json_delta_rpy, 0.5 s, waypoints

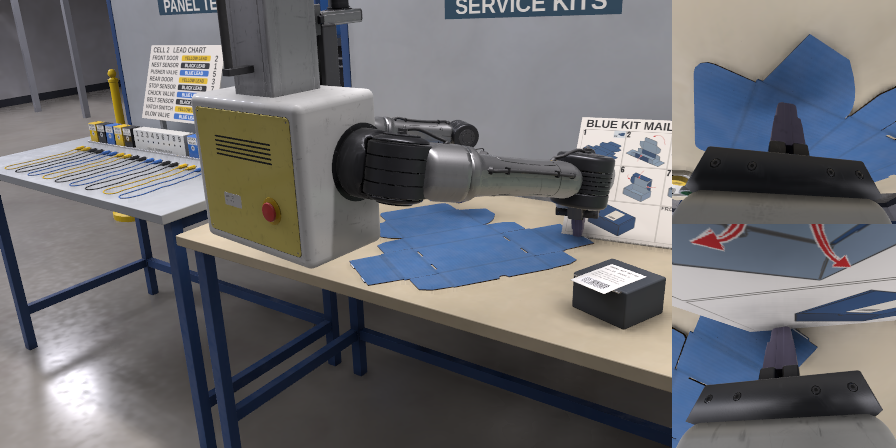R 709 -213 829, 26 8 -96, 30 -96 0, 0. L 700 121 851, 0 0 -100, -22 -98 0, 0. Base. Camera -738 -919 1416, 64 69 -33, 71 -70 -7

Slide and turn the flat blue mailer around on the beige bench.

{"right": {"position": {"x": 8.9, "y": 68.1, "z": -0.4}, "rotation": {"roll": 0.3, "pitch": 0.0, "yaw": 5.3}}, "left": {"position": {"x": -0.3, "y": -0.2, "z": 0.1}, "rotation": {"roll": -0.1, "pitch": 0.0, "yaw": 0.0}}, "base": {"forward": 8.0, "left": 1.6, "turn_left": -5.2}}
